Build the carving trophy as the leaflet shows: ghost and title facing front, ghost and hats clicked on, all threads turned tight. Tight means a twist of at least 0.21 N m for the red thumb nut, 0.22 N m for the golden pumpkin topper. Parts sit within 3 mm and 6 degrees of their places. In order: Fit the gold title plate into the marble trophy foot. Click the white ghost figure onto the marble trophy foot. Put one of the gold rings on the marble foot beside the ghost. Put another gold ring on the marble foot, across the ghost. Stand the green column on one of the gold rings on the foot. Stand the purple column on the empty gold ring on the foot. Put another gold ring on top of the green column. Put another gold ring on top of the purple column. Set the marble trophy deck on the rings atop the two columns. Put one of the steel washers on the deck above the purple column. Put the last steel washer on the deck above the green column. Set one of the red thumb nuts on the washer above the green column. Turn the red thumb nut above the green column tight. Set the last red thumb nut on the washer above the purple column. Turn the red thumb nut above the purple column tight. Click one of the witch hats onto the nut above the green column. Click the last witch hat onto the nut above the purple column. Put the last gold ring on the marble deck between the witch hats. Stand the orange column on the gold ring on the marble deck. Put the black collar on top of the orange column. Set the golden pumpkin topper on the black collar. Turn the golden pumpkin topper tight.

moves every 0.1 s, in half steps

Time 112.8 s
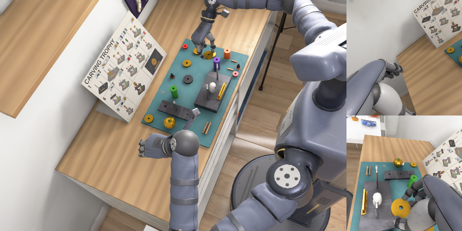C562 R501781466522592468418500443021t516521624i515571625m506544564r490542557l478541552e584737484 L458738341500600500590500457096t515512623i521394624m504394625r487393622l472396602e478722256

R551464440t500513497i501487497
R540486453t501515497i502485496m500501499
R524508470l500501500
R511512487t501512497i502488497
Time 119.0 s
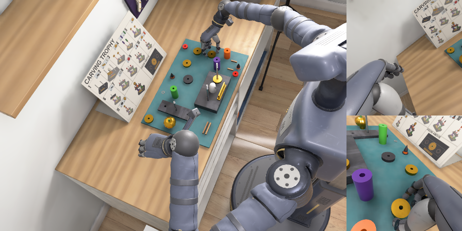C562 R504822499510592461403500474026t515518625i515575625m506544574r490540566l478539559e575751477 L458738341500600500590500457096t515512623i521394624m504394625r487393622l472396602e478722256

R500506500t500504500i500495500
Rt500504500i500495500
Ri500494500
Rt499505500
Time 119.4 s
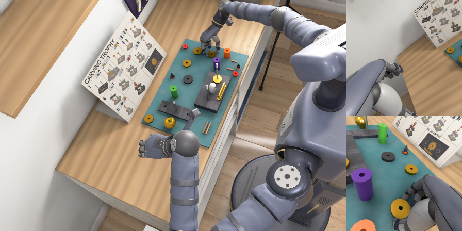C562 R504823499510592462403500474025t516518625i515572626m506544574r490540566l478539559e574751477 L458738341500600500590500457096t515512623i521394624m504394625r487393622l472396602e478722256

Rt499506500
hold
Rt499504499i500495499
Rt500509498i501490498m500500498r500500498l500500498
Rt500515497i502485497m500500497r500500497l501500497
Rt500517497i502486497m500500497
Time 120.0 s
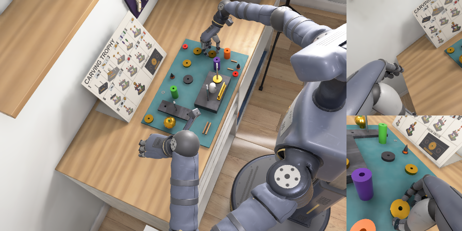C562 R504823500510592462403500474023t516518624i515569625m506543572r490540564l478539558e574751477 L458738341500600500590500457096t515512623i521394624m504394625r487393622l472396602e478722256

Rm500500497r500500497l501501497
R500486498m500500497r500500497
R500458498m500500497l501501498
R499426492500490500500t501514497i501489497m500500497r500500497l500500498e528464524
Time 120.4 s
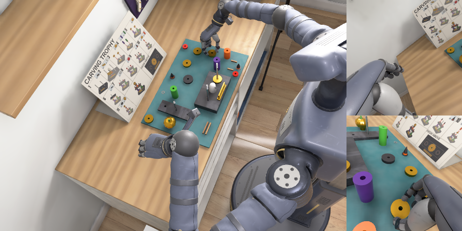C562 R504819499510592462403500474022t515519624i515569625m506544568r490540561l479540555e577749478 L458738341500600500590500457096t515512623i521394624m504394625r487393622l472396602e478722256

R497404482500474500500t502510499i501493499m500500497l500500498e510454523
R495398462498460500500t502508499i501494499m500500497r500501498l500500498
R490406441498452500500t502509499i501491498r500501498l500501498
R486418423500450500500t501510498i501489497m500501498
